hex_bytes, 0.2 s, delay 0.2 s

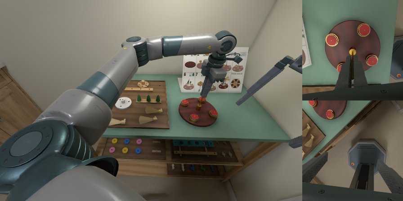R 290 246 192, -25 96 8, 60 22 -77, 128. L 275 416 491, 0 100 0, 9 0 -100, 6. Base. Head 40 43. Camera 556, 0 68 73, 100 0 0

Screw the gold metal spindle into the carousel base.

800800800800800800000800800800800800800DAB800800800800800
